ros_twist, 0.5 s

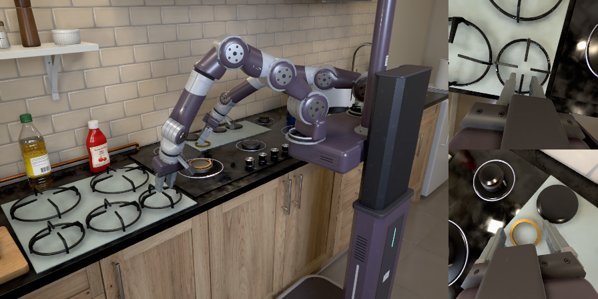R 641 181 957, 40 41 -82, 73 -69 0, 80. L 318 589 984, 38 2 -93, 3 -100 -1, 32. Base. Camera -581 1111 1523, 70 -61 -38, -66 -75 -2

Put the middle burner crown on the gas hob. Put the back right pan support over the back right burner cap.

right_twist: {linear: {x: 0.001, y: 0.002, z: -0.026}, angular: {x: 0.00, y: 0.00, z: 0.00}}
right_gripper: {position: 0.080}
left_twist: {linear: {x: 0.001, y: 0.000, z: -0.045}, angular: {x: 0.00, y: 0.00, z: 0.00}}
left_gripper: {position: 0.032}
cmd_vel: {linear: {x: 0.000, y: 0.000}, angular: {z: 0.000}}
